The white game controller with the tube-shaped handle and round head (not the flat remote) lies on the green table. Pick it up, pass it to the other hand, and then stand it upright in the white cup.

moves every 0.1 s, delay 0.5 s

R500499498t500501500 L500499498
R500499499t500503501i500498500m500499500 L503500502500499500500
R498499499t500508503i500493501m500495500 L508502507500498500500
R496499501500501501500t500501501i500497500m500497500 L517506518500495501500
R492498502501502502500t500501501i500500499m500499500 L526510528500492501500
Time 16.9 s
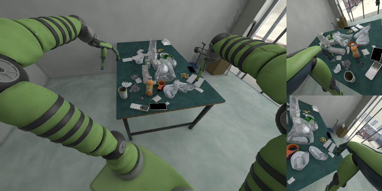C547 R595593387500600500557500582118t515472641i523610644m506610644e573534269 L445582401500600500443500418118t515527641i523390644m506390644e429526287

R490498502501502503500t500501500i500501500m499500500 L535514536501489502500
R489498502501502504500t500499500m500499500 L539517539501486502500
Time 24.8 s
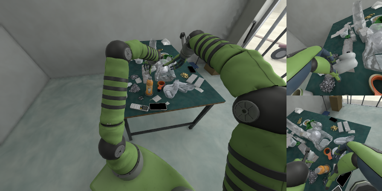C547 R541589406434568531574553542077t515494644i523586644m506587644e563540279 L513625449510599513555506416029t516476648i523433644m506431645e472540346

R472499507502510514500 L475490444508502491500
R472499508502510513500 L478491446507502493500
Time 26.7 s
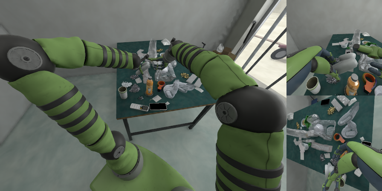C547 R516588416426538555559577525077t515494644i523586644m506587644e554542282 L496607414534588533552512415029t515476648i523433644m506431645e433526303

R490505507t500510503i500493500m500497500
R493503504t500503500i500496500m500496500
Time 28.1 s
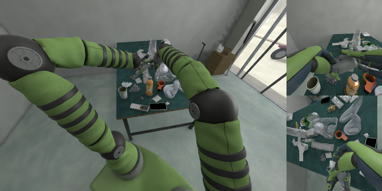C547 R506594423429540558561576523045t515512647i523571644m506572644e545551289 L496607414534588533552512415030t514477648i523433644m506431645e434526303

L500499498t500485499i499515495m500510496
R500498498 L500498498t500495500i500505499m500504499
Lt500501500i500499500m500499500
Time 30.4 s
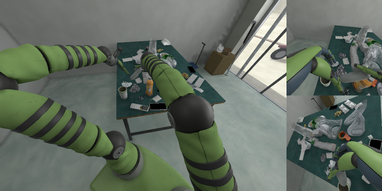C547 R486605420439551560578552536043t515513647i523571644m506572644e526553284 L461603409556582515550482415077t515505644i523413644m506413644e415533288

R459515492509497482500 L453515499487500485500
R458517492509497482500 L452515499488501486500
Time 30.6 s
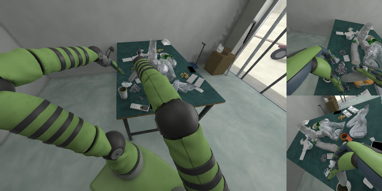C547 R481607419442553562581543539043t515513647i523571644m506572644e518556282 L456605408562578510548473416077t515505644i523413644m506413644e408537289

R458519492508497484500 L455515498490501488500
R460518492507498487500 L461512498492501491500
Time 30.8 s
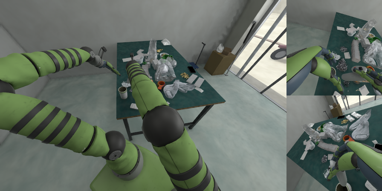C547 R474610418447556563584531544043t515513647i523571644m506572644e509560279 L448608408570572503544461419077t515505644i523413644m506413644e402542291

R468516494505498491500 L472508498495500494500
R477513495503499495500 L482505499497500497500
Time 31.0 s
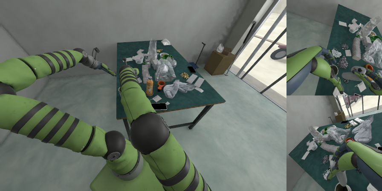C547 R467613417452558566586518547043t515513647i523571644m506572644e502566277 L440610408576565497540450423077t515505644i523413644m506413644e396548294

R487509497 L491502499
R493506498 L497500499499500500500
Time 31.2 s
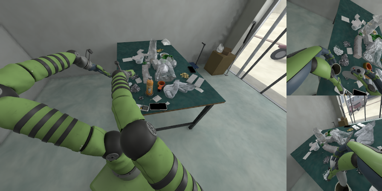C547 R459616416457560568587506550043t515513647i523571644m506572644e495573275 L432613408582557493534442426077t515505644i523413644m506413644e391554296

hold
hold
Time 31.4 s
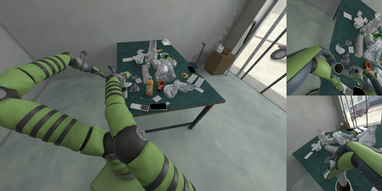C547 R453620415460560569586498551043t516513647i523571644m506572644e490579274 L426614407584553490531437429077t515505644i523413644m506413644e388558298

hold
hold
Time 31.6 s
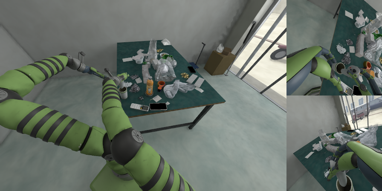C547 R450622414461560570586496551043t516513647i523571644m506572644e489582274 L423615407585552489530436429077t515505644i523413644m506413644e387559298

hold
hold
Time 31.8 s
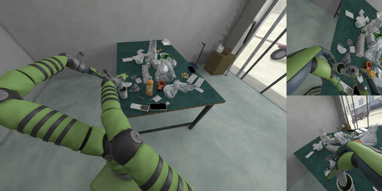C547 R449623414461560570586496551043t516513647i523571644m506572644e489583274 L423615407585552489531436430077t515505644i523413644m506413644e387559298

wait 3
Re506496505
Re510492508
Re512491509
Re512492509
R501499499e512493510
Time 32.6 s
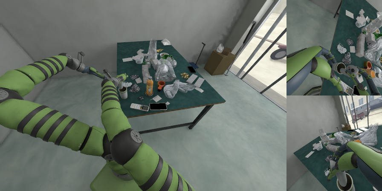C547 R449623414461560570586496551043t516513647i523571644m506572644e489583274 L423615407585552489531436430077t515505644i523413644m506413644e387559298

Re513493510
Re513494510
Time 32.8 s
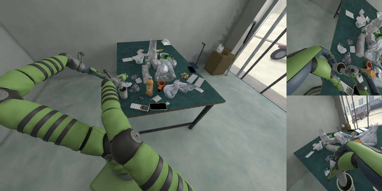C547 R449623414461560570586496551043t516513647i523571644m506572644e490581275 L423615407585552489531436430077t515505644i523413644m506413644e387559298

R501502499502499499500t501525501i498480495
R503508499503497498500e500499500
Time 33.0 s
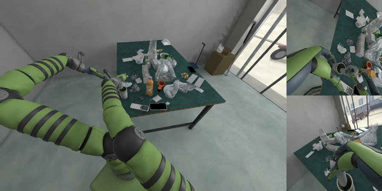C547 R449623414461560570586496551043t516513647i523571644m506572644e492579277 L423615407585552489531436430077t515505644i523413644m506413644e387559298

R503522499503497498500e493507498
R503535499502498499500e490515499
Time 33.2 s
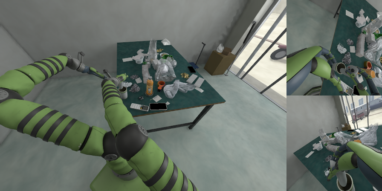C547 R449623414461560570586496551043t516513647i523571644m506572644e494578278 L423615407585552489531436430077t515505644i523413644m506413644e387559298

R501543499e489522501
R501542499
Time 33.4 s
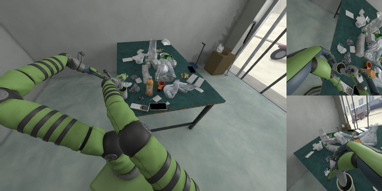C547 R449623414461560570586496551043t516513647i523571644m506572644e496577279 L423615407585552489531436430077t515505644i523413644m506413644e387559298

R501535499
R501530498
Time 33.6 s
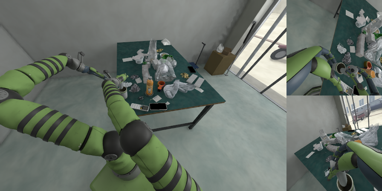C547 R450625414461559570585494552042t515514648i523571645m506572644e495577279 L423615407585552489531436430077t515505644i523413644m506413644e387559298

R501524498
R501520499
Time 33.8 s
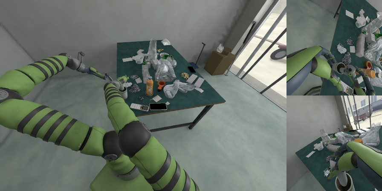C547 R450632414460559571584493553042t515514648i523571645m506572644e493580279 L423615407585552489531436430077t515505644i523413644m506413644e387559298

R501515499
R501512499
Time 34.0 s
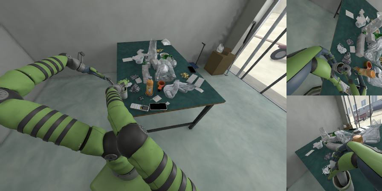C547 R450640415460559571584493553042t515514648i523571645m506572644e491584279 L423615407585552489531436430077t515505644i523413644m506413644e387559298

R501508499
R501505499
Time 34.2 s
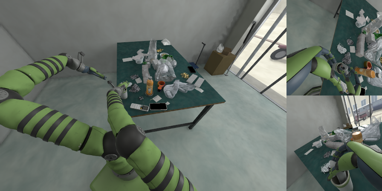C547 R450645414460558571584493553042t515514648i523571645m506572644e490587279 L423615407585552489531436430077t515505644i523413644m506413644e387559298

hold
hold
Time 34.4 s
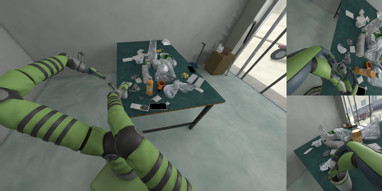C547 R450649415460558571584493553042t515514648i523571645m506572644e489589279 L423615407585552489531436430077t515505644i523413644m506413644e387559298

R501500499
Rt503524500i498481494m499489496
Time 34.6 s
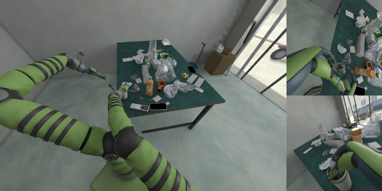C547 R450651414460559571584493553042t515514648i523571645m506572644e489590279 L423615407585552489531436430077t515505644i523413644m506413644e387559298

hold
hold
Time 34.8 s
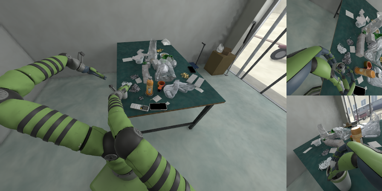C547 R450652414460558571584493553042t515514648i523571645m506572644e489591279 L423615407585552489531436430077t515505644i523413644m506413644e387559298

hold
Re505498505
Re508496507
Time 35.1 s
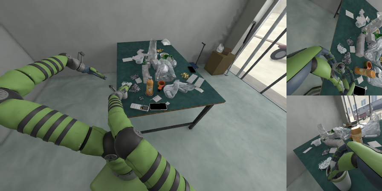C547 R450652414460558571584493553042t515514648i523571645m506572644e489591279 L423615407585552489531436430077t515505644i523413644m506413644e387559298

Rt501517500i499486496m500493497
Rt500505500i500496499m500498499e505499505
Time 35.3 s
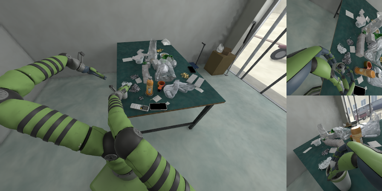C547 R450652415460558571584493553042t515514648i523571645m505572644e489591279 L423615407585552489531436430077t515505644i523413644m506413644e387559298

R500499499t500499500i500501500m500501500
Ri500502500m500501500
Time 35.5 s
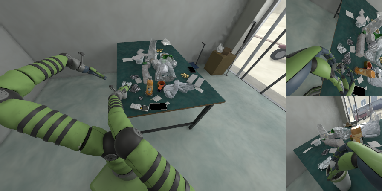C547 R450652414460559571584493553042t516514648i523571645m505572644e489591280 L423615407585552489531436430077t515505644i523413644m506413644e387559298

Rt500499501i500502500m500502500
Rt500498500i500502500m500502500
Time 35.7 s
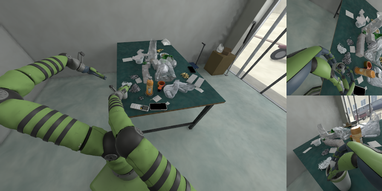C547 R450652414460559571584493553042t516514648i523571645m505571644e491590281 L423615407585552489531436430077t515505644i523413644m506413644e387559298

Rt500492499i500507500m500506500
R501497499t499485497i500510500m500509500
